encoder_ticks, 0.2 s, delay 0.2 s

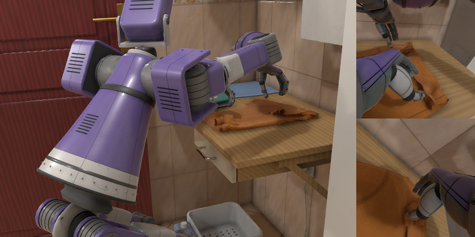R joints 138 18 -107 68 64 -97 88, 672 -181 861, -13 -24 -96, 71 -70 8, 45, tips 15 17 125, 21 77 125, 4 77 125, -12 77 122. L joints 97 35 -60 114 80 -56 43, 457 -74 861, -38 -52 -76, -78 63 -5, 45, tips 15 -17 124, 21 -77 125, 4 -76 125, -12 -77 122. Torso joints 260. Base. Camera -684 -755 1268, 74 58 -33, 61 -79 -5
3616,2251,826,2817,2777,947,3049,45,15,17,125,21,77,125,4,77,125,-12,77,122,3154,2446,1360,3349,2962,1414,2536,45,15,-17,124,21,-77,125,4,-76,125,-12,-77,122,260,0,0,2048

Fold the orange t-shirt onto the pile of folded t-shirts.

3644,2360,817,2976,2766,1020,3017,45,15,16,125,21,77,125,4,77,125,-12,78,122,3152,2446,1359,3348,2962,1415,2535,45,15,-17,124,21,-76,125,4,-77,125,-12,-77,122,261,0,0,2048
